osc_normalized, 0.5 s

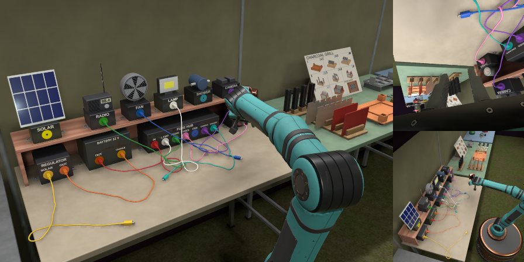R 558 -119 201, 56 -43 -71, 61 79 0, 34. Base. Camera -638 446 819, 86 -25 -45, -28 -96 -1

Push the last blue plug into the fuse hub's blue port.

[0.067, 0.056, -0.098, -0.016, 0.002, -0.579, 0.37, 0.000, 0.000, 0.000]
